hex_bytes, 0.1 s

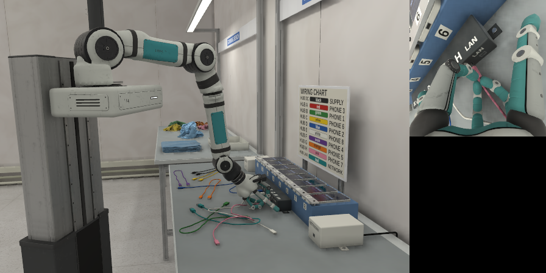R 230 495 1357, 67 71 19, -73 68 6, 8, tips 0 -11 132, 104 -34 137, 8 9 133, -8 10 133, -113 -36 129. Base. Camera 1366, 0 16 99, 100 3 0

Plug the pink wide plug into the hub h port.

7F87F180B7FF8057D6FFF8008008008008008007FF8037F4800800800800800800800800800
